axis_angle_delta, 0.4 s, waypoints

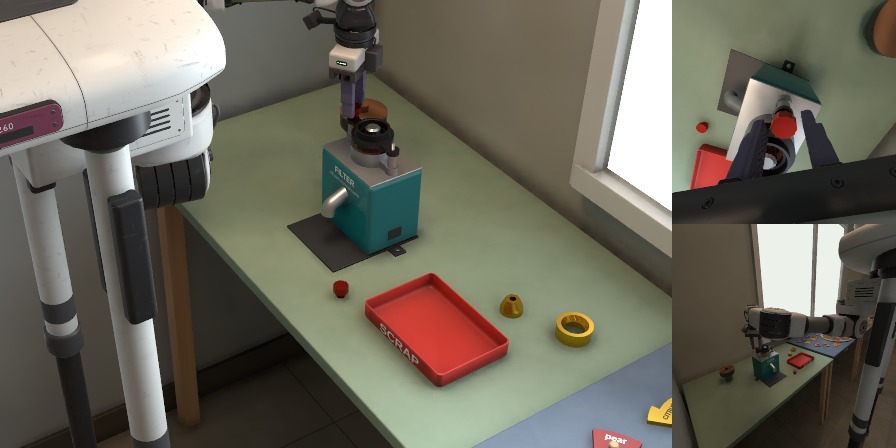R 688 215 223, 0 0 -100, 82 57 0, 36. Base. Camera -245 -1120 1212, 44 66 -61, 83 -55 2

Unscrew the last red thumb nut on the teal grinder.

position: 0.0 -0.1 0.0; rotation: 0.01 0.00 -1.00 54.9
base: 0.0 0.0 0.0
